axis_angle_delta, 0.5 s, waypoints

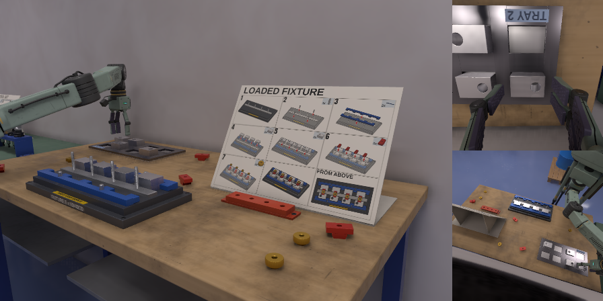R 731 408 923, 0 0 -100, -40 92 0, 74. Base. Camera 448 -1133 1164, 44 87 -22, 89 -46 -2

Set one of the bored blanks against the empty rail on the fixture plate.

position: 0.2 0.1 -2.5; gripper: 6.3
